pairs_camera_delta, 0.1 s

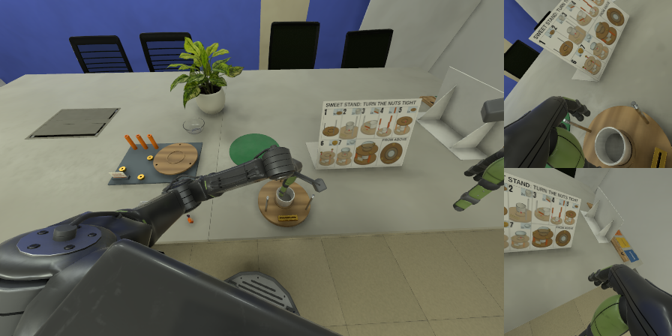R 439 41 340, -1 64 77, 77 -49 42, 96, tips 15 -12 123, 21 106 124, 4 106 125, -13 107 122, -28 104 102. L 128 54 590, -2 63 77, -56 63 -53, 85, tips 15 3 124, 24 -97 125, 6 -97 125, -10 -41 66, -22 -40 59. Base. Head 20 50. Camera 623, 0 -64 -77

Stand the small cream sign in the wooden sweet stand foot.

R: position x=+0 y=+0 z=+0 | L: position x=-30 y=-29 z=-26 rotation rx=+0.0 ry=-1.7 rz=-1.9 grip=+1 thumb thumb_x=+0 thumb_y=+0 thumb_z=+0 index index_x=+0 index_y=-1 index_z=+0 ring ring_x=+0 ring_y=+1 ring_z=+0 little little_x=+1 little_y=+1 little_z=+1
